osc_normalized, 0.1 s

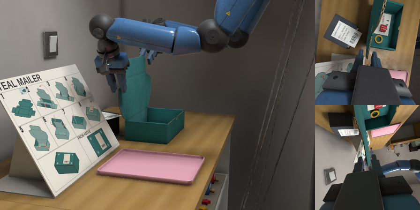R 557 -50 259, 2 85 -53, -100 3 1, 25. L 565 201 190, -3 -48 -88, -100 3 2, 25. Camera 83 1412 401, 27 -94 -20, -96 -28 0

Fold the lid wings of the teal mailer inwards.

[-0.002, 0.015, -0.006, 0.000, 0.000, 0.000, 0.94, 0.001, -0.008, -0.014, 0.000, 0.000, 0.000, 0.94]
